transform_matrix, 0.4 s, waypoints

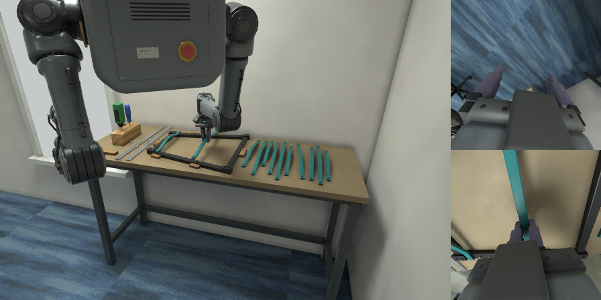R 485 -286 67, -1 0 -100, -62 -79 0, 16. L 259 294 133, 0 0 -100, 0 -100 0, 94. Base. Camera -804 135 641, 84 -34 -42, -38 -93 0
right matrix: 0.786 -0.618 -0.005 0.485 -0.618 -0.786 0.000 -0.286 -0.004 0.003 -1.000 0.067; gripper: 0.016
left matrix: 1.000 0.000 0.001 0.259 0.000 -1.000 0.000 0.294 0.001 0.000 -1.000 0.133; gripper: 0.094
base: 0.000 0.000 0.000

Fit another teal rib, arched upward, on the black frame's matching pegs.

right matrix: 0.786 -0.618 0.000 0.497 -0.618 -0.786 -0.005 -0.295 0.003 0.004 -1.000 0.045; gripper: 0.000
left matrix: 1.000 0.000 0.000 0.259 0.000 -1.000 0.000 0.294 0.000 0.000 -1.000 0.133
